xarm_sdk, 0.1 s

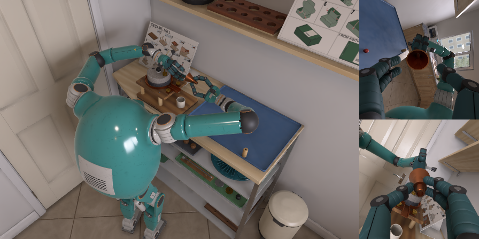R 391 -200 288, 16 95 25, 78 -28 55, 15, tips 0 -17 145, 12 16 146, -12 15 146. L 403 -126 310, -17 -95 -25, -38 -17 91, 67, tips 0 43 145, 12 -42 147, -12 -42 147. Base. Camera -655 -622 1198, 62 30 -73, 43 -90 0
right.set_servo_cartesian([390.9, -200.2, 288.1, 65.4, -52.5, -169.9])
right.set_gripper_position(103)
right.move_thumb(0.0, -17.0, 144.9)
right.move_index(11.5, 15.6, 146.3)
right.move_middle(-11.5, 15.1, 146.3)
left.set_servo_cartesian([402.8, -125.5, 310.4, 105.3, -19.3, -15.3])
left.set_gripper_position(455)
left.move_thumb(0.0, 42.8, 145.2)
left.move_index(11.5, -41.7, 146.6)
left.move_middle(-11.5, -41.7, 146.6)
base.move(0.0, 0.0, 0.0)

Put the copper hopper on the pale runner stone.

right.set_servo_cartesian([390.9, -200.3, 288.3, 65.4, -52.5, -169.8])
right.set_gripper_position(6)
right.move_thumb(0.0, -4.3, 140.0)
right.move_index(11.5, 6.0, 142.6)
right.move_middle(-11.5, 5.4, 142.5)
left.set_servo_cartesian([400.3, -146.0, 303.4, 104.9, -19.4, -15.3])
left.set_gripper_position(459)
left.move_thumb(0.0, 43.2, 145.1)
left.move_index(11.5, -42.7, 146.7)
left.move_middle(-11.5, -42.7, 146.7)
base.move(0.0, 0.1, 0.0)
